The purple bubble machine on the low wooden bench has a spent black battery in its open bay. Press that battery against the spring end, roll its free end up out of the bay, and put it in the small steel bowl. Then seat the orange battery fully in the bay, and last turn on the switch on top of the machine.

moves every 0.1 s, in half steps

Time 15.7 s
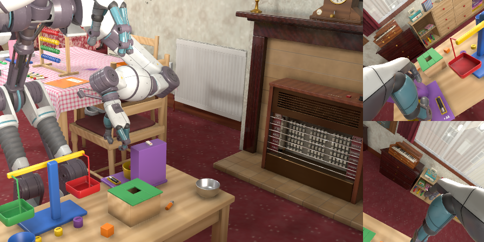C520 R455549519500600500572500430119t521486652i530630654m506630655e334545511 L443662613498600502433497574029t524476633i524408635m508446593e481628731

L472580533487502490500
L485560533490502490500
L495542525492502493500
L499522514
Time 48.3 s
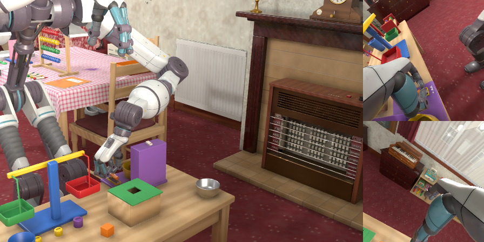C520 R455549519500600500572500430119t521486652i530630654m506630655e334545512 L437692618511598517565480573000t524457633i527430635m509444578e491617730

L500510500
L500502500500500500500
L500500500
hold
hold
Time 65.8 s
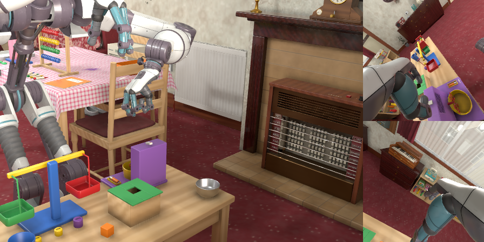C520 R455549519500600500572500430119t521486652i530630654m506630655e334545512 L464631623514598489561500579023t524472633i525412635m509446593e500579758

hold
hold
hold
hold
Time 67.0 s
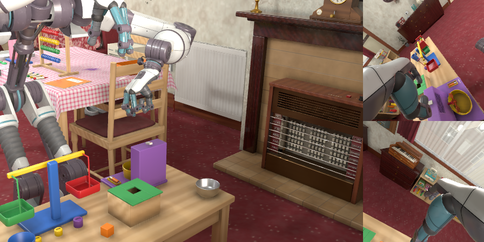C520 R455549519500600500572500430119t521486652i530630654m506630655e334545512 L464631623514598489561500579023t524472633i525412635m509446593e500579758

hold
hold
hold
hold
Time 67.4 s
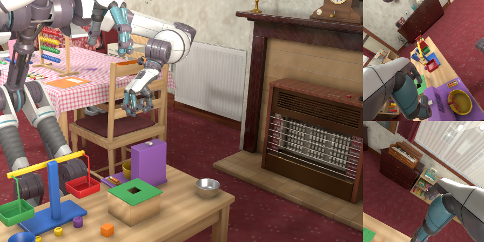C520 R455549519500600500572500430119t521486652i530630654m506630655e334545512 L464631623514598489561500579023t524472633i525412635m509446593e500579758

hold
hold
hold
hold
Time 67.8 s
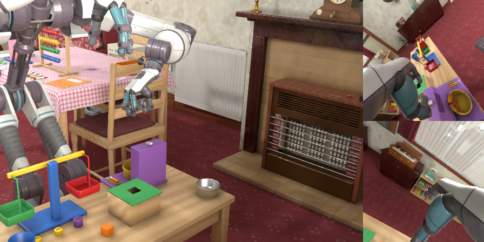C520 R455549519500600500572500430119t521486652i530630654m506630655e334545512 L464631623514598489561500579023t524472633i525412635m509446593e500579758

hold
hold
hold
hold
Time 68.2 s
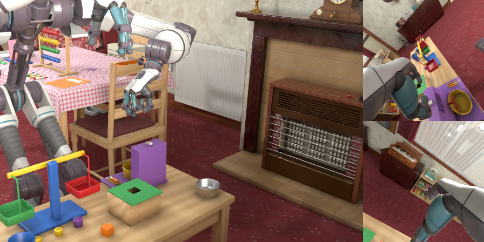C520 R455549519500600500572500430119t521486652i530630654m506630655e334545512 L464631623514598489561500579023t524472633i525412635m509446593e500579758

hold
hold
hold
hold
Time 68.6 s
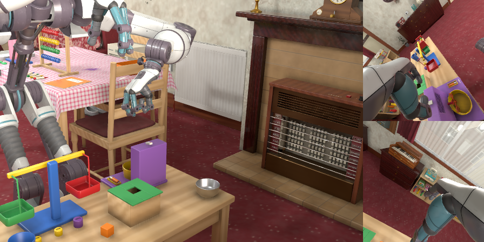C520 R455549519500600500572500430119t521486652i530630654m506630655e334545512 L464631623514598489561500579023t524472633i525412635m509446593e500579758

hold
hold
hold
hold
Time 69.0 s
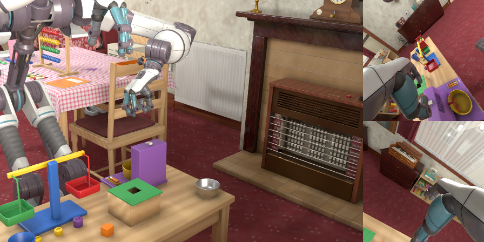C520 R455549519500600500572500430119t521486652i530630654m506630655e334545512 L464631623514598489561500579023t524472633i525412635m509446593e500579758

hold
hold
hold
hold
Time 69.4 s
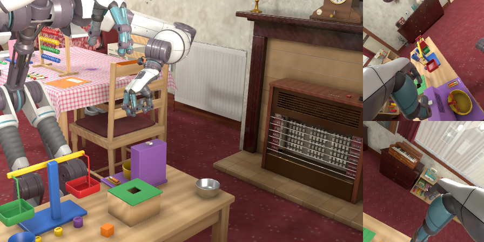C520 R455549519500600500572500430119t521486652i530630654m506630655e334545512 L464631623514598489561500579023t524472633i525412635m509446593e500579758

hold
hold
hold
hold
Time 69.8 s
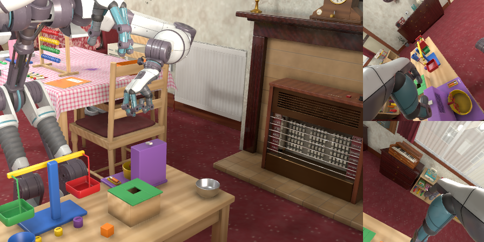C520 R455549519500600500572500430119t521486652i530630654m506630655e334545512 L464631623514598489561500579023t524472633i525412635m509446593e500579758

hold
hold
hold
hold
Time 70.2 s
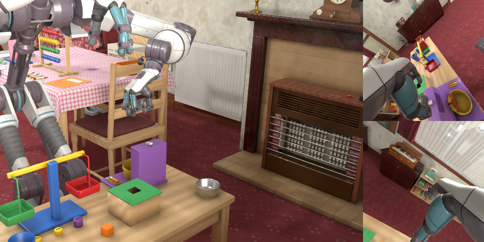C520 R455549519500600500572500430119t521486652i530630654m506630655e334545512 L464631623514598489561500579023t524472633i525412635m509446593e500579758

hold
hold
hold
hold
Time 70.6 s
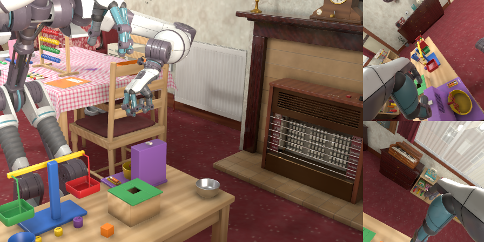C520 R455549519500600500572500430119t521486652i530630654m506630655e334545512 L464631623514598489561500579023t524472633i525412635m509446593e500579758

hold
hold
hold
hold
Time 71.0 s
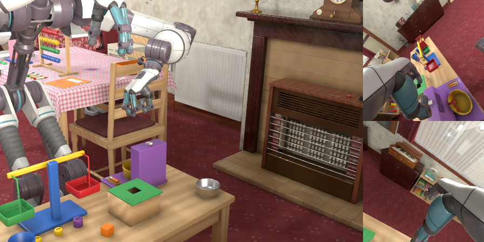C520 R455549519500600500572500430119t521486652i530630654m506630655e334545512 L464631623514598489561500579023t524472633i525412635m509446593e500579758

done
